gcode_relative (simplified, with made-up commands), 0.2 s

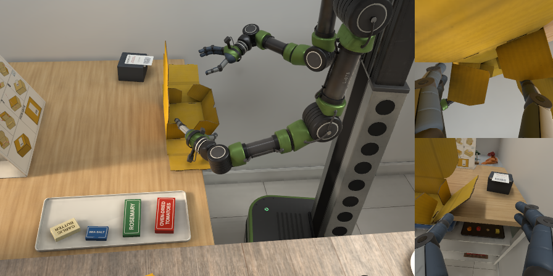R 492 -310 98, 93 19 -32, 25 -95 16, 110, tips 0 -64 145, 12 63 146, -12 63 147. L 507 88 49, 10 -92 -37, 91 -6 40, 126, tips 0 75 145, 12 -74 147, -12 -74 147. Base. Camera 462 1388 1096, 0 -77 -64, -100 -4 5

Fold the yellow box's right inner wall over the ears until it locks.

T1 G91 G1 X2.1 Y-8.2 Z-8.5 A-0.3 B-2.9 C1.0 S110.1
T2 G91 G1 X0.0 Y0.0 Z0.0 A0.0 B0.0 C0.0 S117.5
